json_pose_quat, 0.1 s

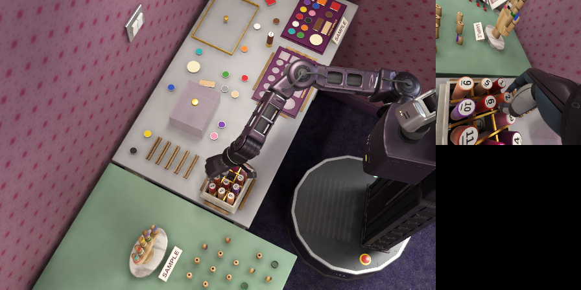R 566 156 82, 0 -1 -100, 87 50 0, 11, tips 13 22 104, 13 54 106, 6 37 57, -8 35 50, -18 34 46. Base. Camera 474 688 1801, 6 -35 -94, -98 -21 2
{"arm": {"position": [0.566, 0.156, 0.082], "rotation": [0.002, 0.500, 0.866, -0.002], "gripper": 0.011, "thumb": [0.013, 0.022, 0.104], "index": [0.013, 0.054, 0.106], "middle": [0.006, 0.037, 0.057], "ring": [-0.008, 0.035, 0.050], "little": [-0.018, 0.034, 0.046]}, "base": [0.000, 0.000, 0.000]}

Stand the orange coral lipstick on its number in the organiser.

{"arm": {"position": [0.566, 0.156, 0.077], "rotation": [0.003, 0.500, 0.866, -0.002], "gripper": 0.008, "thumb": [0.013, 0.023, 0.104], "index": [0.013, 0.053, 0.106]}}
